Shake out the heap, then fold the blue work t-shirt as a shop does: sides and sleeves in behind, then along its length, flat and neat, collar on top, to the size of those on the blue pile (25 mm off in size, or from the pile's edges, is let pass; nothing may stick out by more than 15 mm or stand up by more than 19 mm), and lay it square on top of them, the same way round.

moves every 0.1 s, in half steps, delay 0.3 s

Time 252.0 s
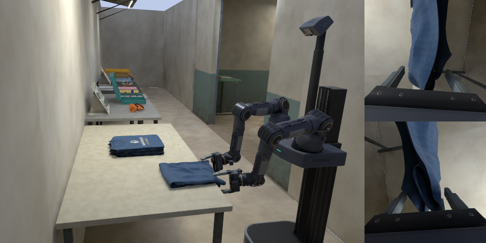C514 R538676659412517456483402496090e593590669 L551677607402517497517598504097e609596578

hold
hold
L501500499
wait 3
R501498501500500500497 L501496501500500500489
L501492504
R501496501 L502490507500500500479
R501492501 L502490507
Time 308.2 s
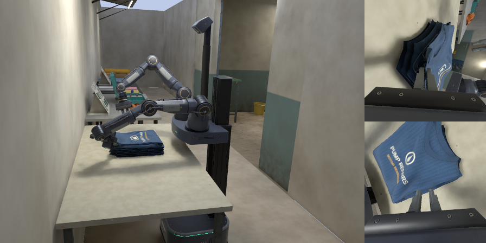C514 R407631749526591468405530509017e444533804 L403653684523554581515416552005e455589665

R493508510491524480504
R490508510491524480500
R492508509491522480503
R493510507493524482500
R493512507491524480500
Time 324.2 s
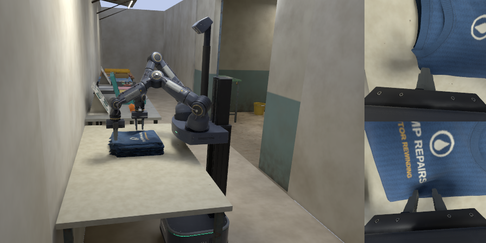C514 R430647747500600500404500473032e452525787 L402647683500600500596500527000e462553719

R500512508 L503514500
R500512511500500500497 L503514500
R499510510 L501512499
R499510510 L503512500
R500510508501500501496 L503510500e496510504
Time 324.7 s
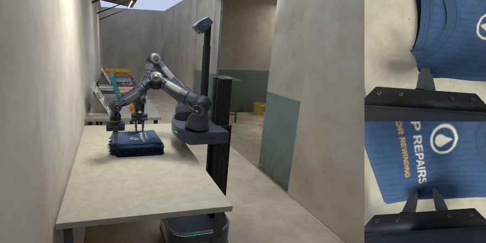C514 R429651749500600500404500473035e450527786 L402651683500600500596500527000e461555719

R500508508 L503510500
R500508506500500500503 L501508499
R500508506 L501508499
R500508506 L501508499
R501506504 L503506500
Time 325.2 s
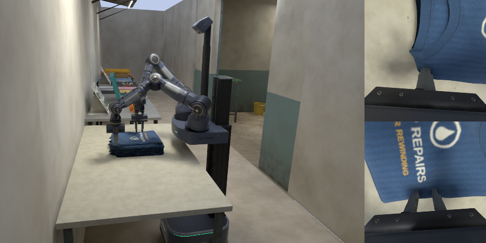C514 R429653751500600500404500473031e449528786 L402654683500600500596500527000e460557719

R503506503 L501504501
R501506501 L501504501
R501506501 L501504499
hold
hold
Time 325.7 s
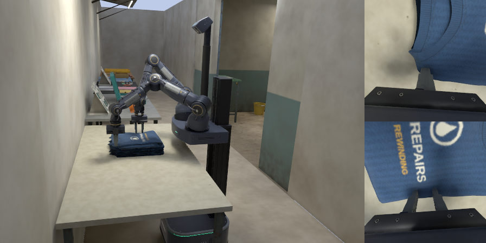C514 R429655752500600500404500473034e448529786 L402656683500600500596500527000e459558719

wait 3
R501502499 L501502501
R501504499 L501504501
R503506500 L503506500
R501506501 L503506500
hold
R503504500 L503504500
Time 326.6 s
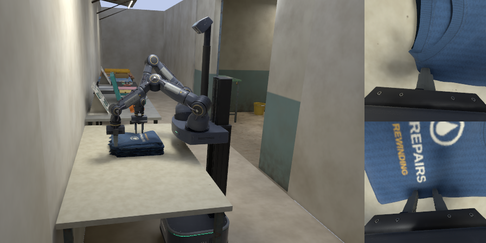C514 R428656752500600500404500473034e447529785 L402656683500600500596500527000e459558719

R503504500 L503504500
hold
hold
hold
R503494500 L503490500
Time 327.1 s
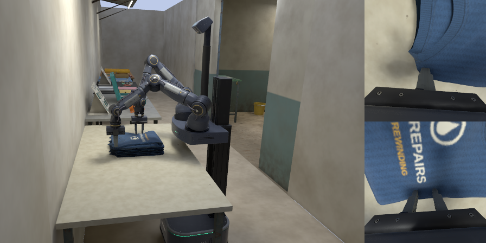C514 R428657752500600500404500473034e447530785 L402657682500600500596500527000e459559718

R503486500 L503478500
R503474500 L501460501
R501464501 L504450501e514474505
R500458500 L517446503e521466512
R496458499 L533450509e529460519
R486460495 L548460514e536454524
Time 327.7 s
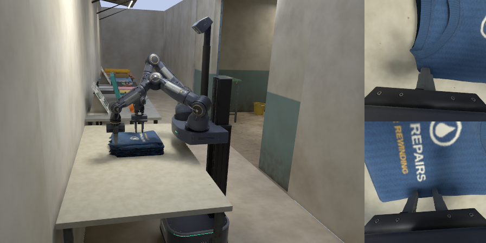C514 R428653752500600500404500473034e448528787 L402652683500600500596500527000e460556719

R474466492500500500497 L561470518e539454526
R465474491 L568484516e539458526
R460484489 L571494516e540462525
R459494488 L571500516e538466524
R457498486 L571500519e540468522
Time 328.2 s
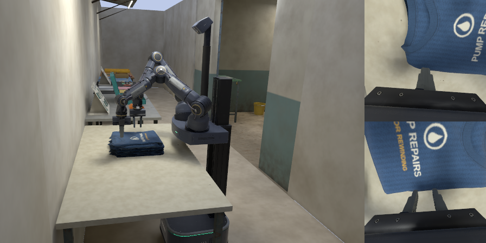C514 R424643751500600500404500473034e453524792 L413641685500600500596500527000e468545724

R455500486499500501489 L572500520e541468521
R455500486499500501484 L574500519e541470518
R455500486 L571500519e540472516
R455500486501500501495 L572500517e540472516
R453500488 L571500519e543474514
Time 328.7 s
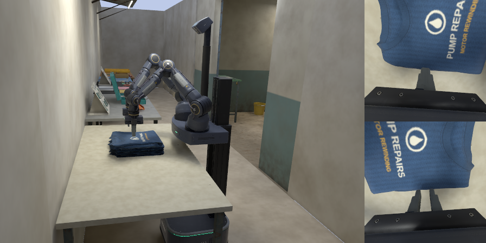C514 R413642747500600500404500473015e449528791 L431641690500600500596500527000e478536729

R455500486 L572500517e543474511
R456502488 L571500519e543476511
R455500486499500501490 L572500517e544476509
R456504488 L570504517e540480508
R459508488 L568510516e534482505
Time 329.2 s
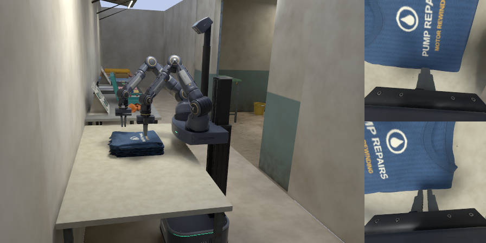C514 R401642744500600500404500473010e443534788 L449641695500600500596500527000e489529733

R463516489 L562520516e521488501
R470522490 L554526513e511494497
R477520495 L541524509e503496494
R486514497 L530518507e499498496
R493508499 L516510504
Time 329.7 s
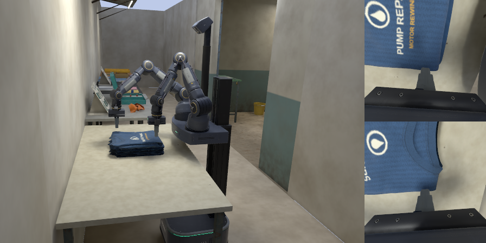C514 R390644741500600500404500473000e438540785 L465644699500600500596500527000e499524735

L507504501
hold
L503500500
hold
R503504500 L503504500
R503508500 L503510500
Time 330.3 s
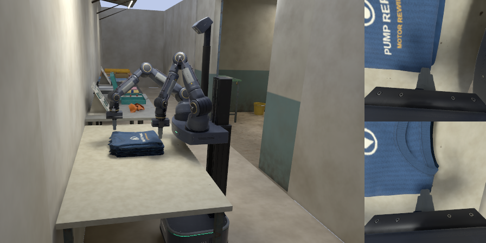C514 R387647740500600500404500473000e435544783 L470647701500600500596500527000e499523734

R503512500 L503514500
R501512499 L503512500
R501512499 L503512500
R501512501 L503512500
R501512501 L501512501
R501512501 L503512503
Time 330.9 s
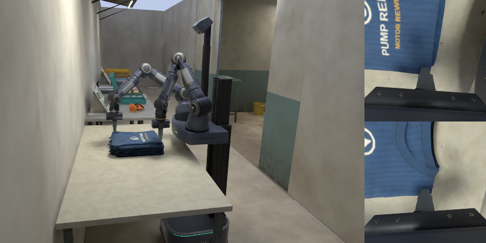C514 R387649740500600500404500473000e435545783 L471649701500600500596500527000e497524733

R501512501 L503512500
R501512501 L503512500
R503512500 L503512500
R501512501 L503514500
R501512501 L503514500e486508497
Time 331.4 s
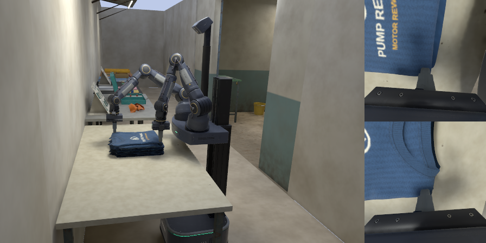C514 R387652740500600500404500473000e434547783 L471652701500600500596500527000e493525731

R500510500 L503512500e487508499
R503510500 L503510500
R501510501 L503510500
R501510501 L501508501
R501508501 L503508500
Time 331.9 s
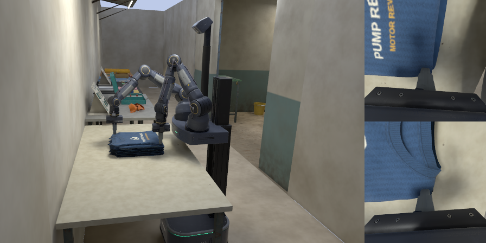C514 R387655740500600500404500473000e433549782 L471655701500600500596500527000e490527730

R501506501 L503506500
L503506500
hold
hold
hold
